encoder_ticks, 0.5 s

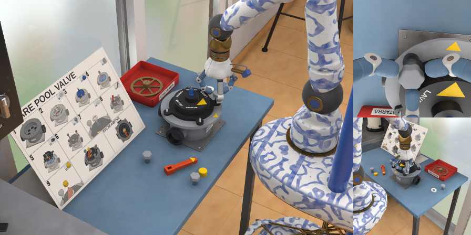R joints 5 6 5 130 -1 44 -62, 381 1 123, 0 0 -100, 46 89 -1, 34, tips 0 -25 132, 22 12 132, -22 13 132. Torso joints 490. Base. Camera -188 1262 1195, 38 -66 -64, -87 -49 0
2101,2114,2108,3528,2035,2552,1348,34,0,-25,132,22,12,132,-22,13,132,490,0,0,2048

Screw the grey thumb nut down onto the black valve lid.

2146,2113,2153,3532,2029,2547,727,26,0,-20,132,18,10,132,-18,10,132,490,0,0,2048
